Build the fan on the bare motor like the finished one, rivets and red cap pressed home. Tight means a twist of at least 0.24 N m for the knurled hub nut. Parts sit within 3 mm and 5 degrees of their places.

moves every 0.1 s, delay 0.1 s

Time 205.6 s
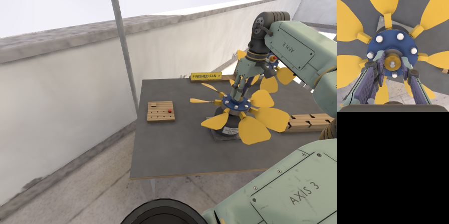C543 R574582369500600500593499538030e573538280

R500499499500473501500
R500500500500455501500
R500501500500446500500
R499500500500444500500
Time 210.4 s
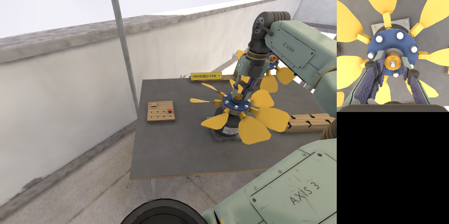C543 R574582369500600501402500520030e573538280

R500500499499556500500e501503502
R500500499499556500500
R500500499499555500500e498497500
R500500499499555500500e501502501
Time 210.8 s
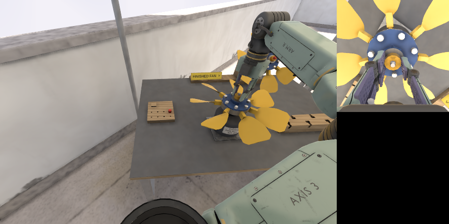C543 R574582369500600500448500586030e573538280

R500500499500556500500
R500500499500557500500e501502501
R500500500499556500500
R500500500499556500500e498498501
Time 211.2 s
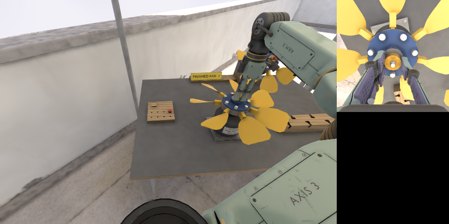C543 R574583369500600500526500596030e573539280

R500500500500555500500e501503501
R500500500500551500500
R500500500500533500500
hold
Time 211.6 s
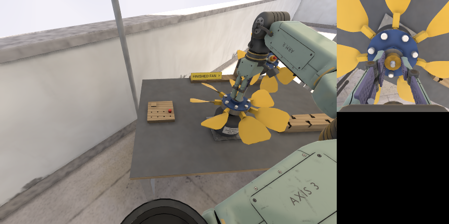C543 R574582369500600500587500549030e573538280

hold
hold
R500500500500497500511
R500500500500491500500
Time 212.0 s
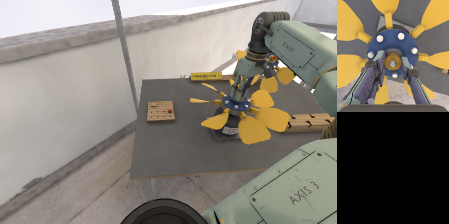C543 R574582369500600500592500539030e572538280

R500500500500473500500e504509502
R500500500500455500500
R500501500500447500500
R500500500500445500500
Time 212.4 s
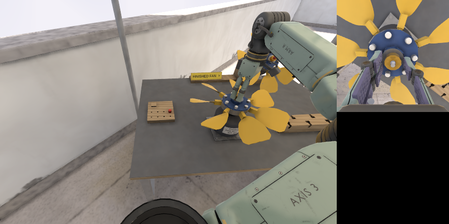C543 R574582369500600500565500576041e574541281

R500500500500444500500
R500500500500444500500
R500500500500444500500
R500500500500444500500
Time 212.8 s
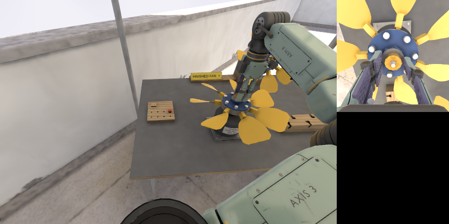C543 R574582369500600500489500599041e575545282

R500500500500445500500
R500501500500444500500
R500500500500445500500
R500500500500444500500
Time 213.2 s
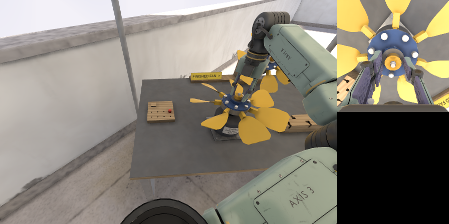C543 R574582369500600500421500561041e576548283

R500500500500444500500e500498500
R500500500500443500500
R500499500500444500500
R500501500500444501500e500503501
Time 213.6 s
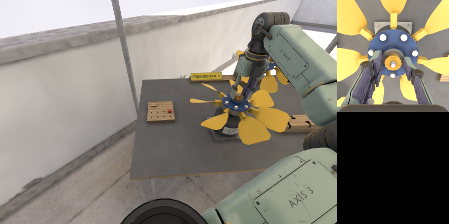C543 R574583369500600500402500482041e576549283

R500500500500445500500e498493498
R500500500500445500500
R500499500500444500500
R500501500500445500500
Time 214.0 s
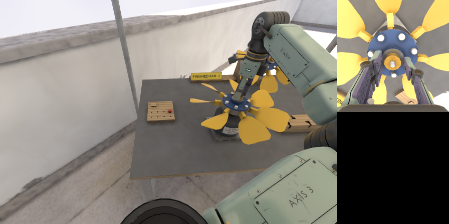C543 R574582369500600500444500417041e576548283

R500500500500444500500e500498498
R500500500500445500500e499494498
R500499500500445501500
R500500500500445501500
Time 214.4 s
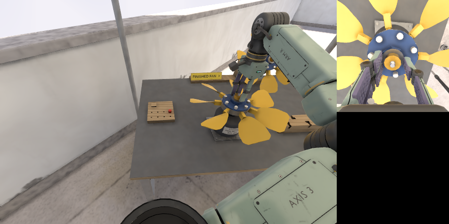C543 R574583369500600500523500403041e576549283

R500501500500445500500e500500500
R500500500500444500500e498494498
R500499500500446500500
R500500500500449500479
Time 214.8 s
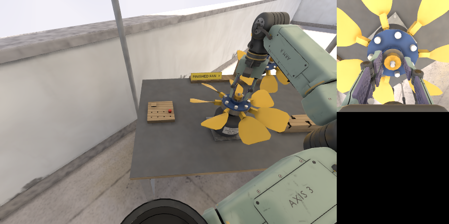C543 R574582369500600500586500449041e576548283

R500501500500469500500
R500500500500495500500
R500499500500524500500
R500500500500545500500
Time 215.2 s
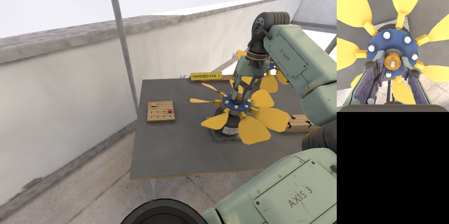C543 R574582369500600500597500478031e576550283

R500500500500555500500
R500500500500556500500
R500500500500556500500
R501500500500556499500
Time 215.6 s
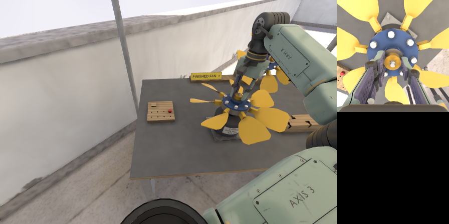C543 R574582369500600500553500415030e576547283

R501500500500555499500
R501500500500556500500
R501500500500555500500
R501500500499556500500e495487498
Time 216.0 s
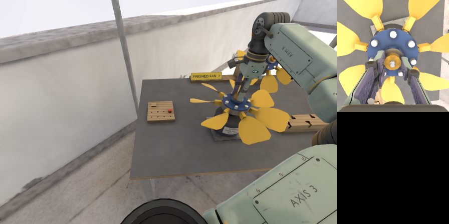C543 R574583369500600500475500403030e575544281

R501500500499556500500
R501500500499556499500
R501500499499556499500e499498500
R501500499499555500500
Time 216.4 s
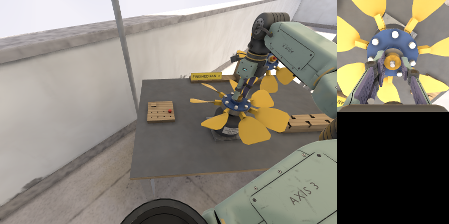C543 R574583369500600500412500452030e573539280

R501500499499555500500e499499500
R501500499499555500500e501503501
R501500499499556500500
R501500499499555500500e498497499
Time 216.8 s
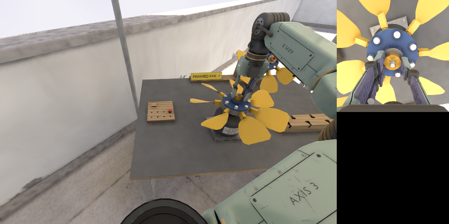C543 R574583369500600500405500530030e573539280

R501500498499556500500e501503500
R500500498499556500500
R500500498499555500500e500500500
R500500499499556500500e500501501
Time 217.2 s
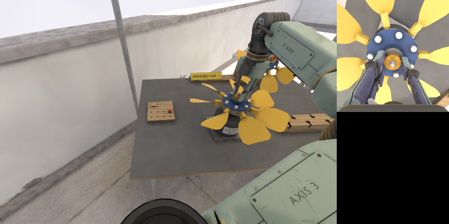C543 R574583369500600501457500590030e573539280

R500500499499556500500
R500500499499556500500e501502501
R500500499499555500500
R499500499499556500500e499499501
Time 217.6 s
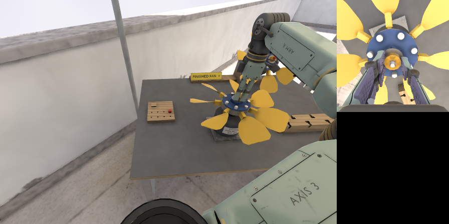C543 R574583369500600501536499593030e573539280

R499500499499556500500e500503502
R499500500499552500500
R499500500499532500500
R500500500500513500500
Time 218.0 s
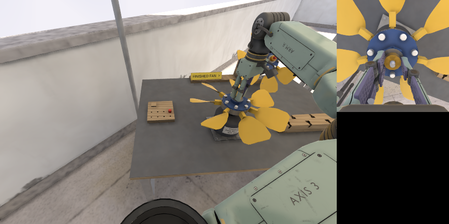C543 R574583369500600500590500543030e573538280

hold
hold
R499500500500497501511
R499500500500491501500
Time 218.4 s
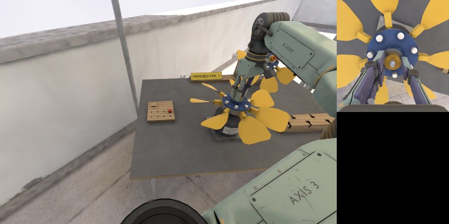C543 R574583369500600500592500538030e573538280

R500500500500473500500
R500500500500455500500
R500500500500446500500
R500500500500445500500
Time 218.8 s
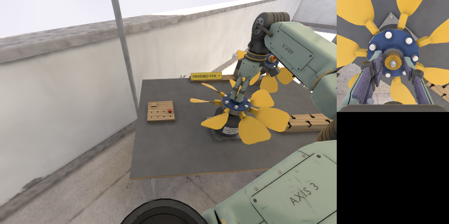C543 R574583369500600500565500576041e573540281

R500500500500445500500
R500500500500444500500
R501500500500445500500
R500500500500445500500
